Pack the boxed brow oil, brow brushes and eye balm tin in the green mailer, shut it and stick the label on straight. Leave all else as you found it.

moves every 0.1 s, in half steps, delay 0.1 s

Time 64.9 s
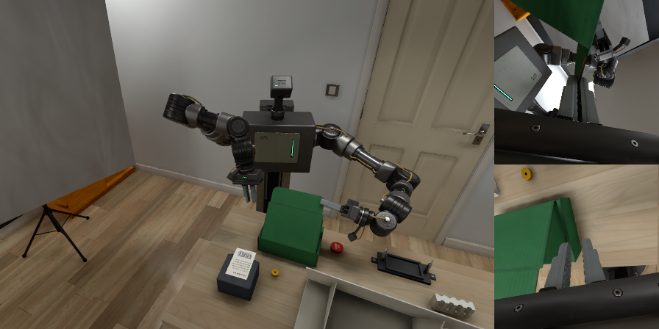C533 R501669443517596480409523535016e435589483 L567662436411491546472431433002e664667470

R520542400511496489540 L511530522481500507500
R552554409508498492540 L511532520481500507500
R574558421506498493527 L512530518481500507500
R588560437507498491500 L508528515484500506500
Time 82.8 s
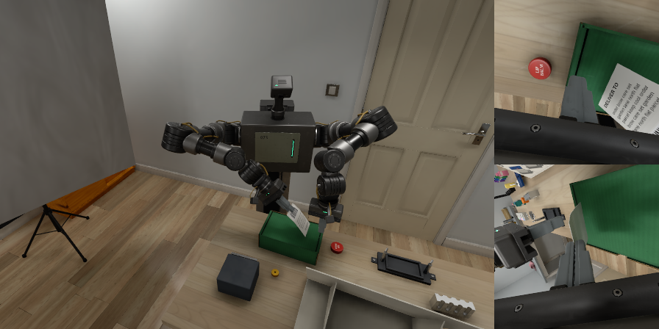C533 R541672434572562467443579524000e433610470 L567685420500600500408500539000e613594460

Re500502500
hold
hold
hold
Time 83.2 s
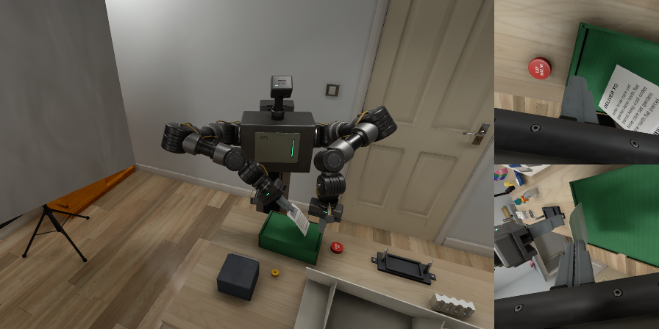C533 R541672434572562468444579525000e433610470 L567685420500600500408500539000e613595460

R502502501
hold
hold
hold
R500518500
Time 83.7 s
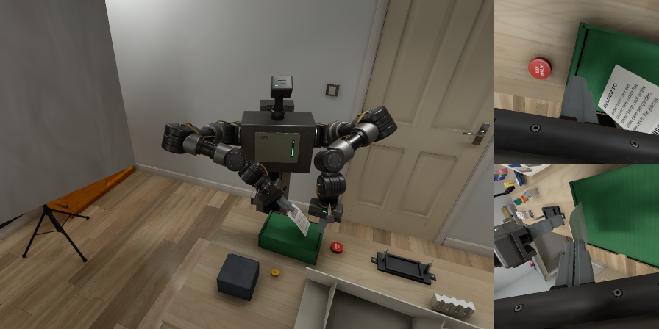C533 R542673434572562468444579525000e433610470 L567685420500600500408500539000e613595460

R498536501501498498500
R490542506
R481538507
R479536509499500498500e477528500
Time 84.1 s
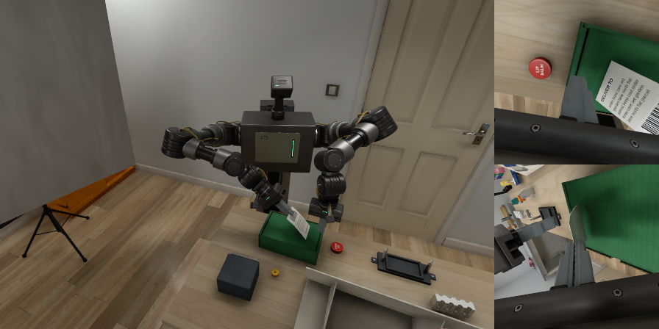C533 R540679435573561468444579524000e431617468 L567685420500600500408500539000e613595460

R479536509497500495500e475534501 L495502505
R481536509498500493500 L467518522
R483540508498500493500 L435534540500502500500
R484540504496500491500 L425546546
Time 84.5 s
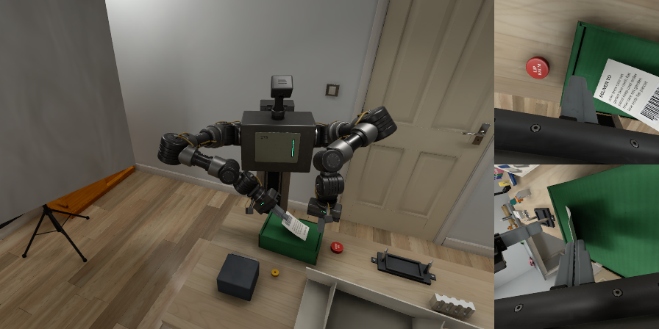C533 R536687437575558468447581523000e425625469 L563687423500600500408500539000e609596458

R489538503495500488500 L434548538
R493524502 L458544524
L480534511
R502500501 L497520503
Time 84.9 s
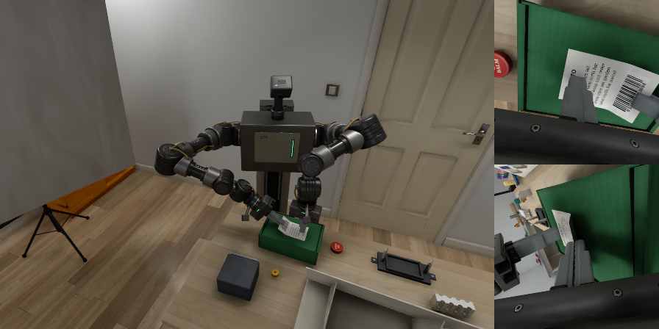C533 R534693437578553466452585521000e422634469 L551696430500600500408500540000e603601455

hold
hold
hold
R502500501502500501513 L501510502502502499500
